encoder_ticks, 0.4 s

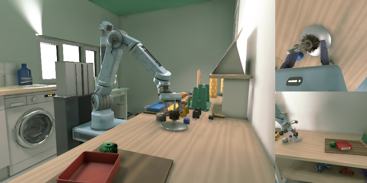R joints 23 19 29 121 -79 51 -83, 523 -86 902, 32 -48 -82, -83 -56 1, 60. Torso joints 386. Camera 748 -856 1091, -45 89 -12, 89 45 0
2312,2267,2381,3422,1145,2632,1098,60,386

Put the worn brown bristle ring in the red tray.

2306,2286,2373,3416,1125,2623,1121,58,386
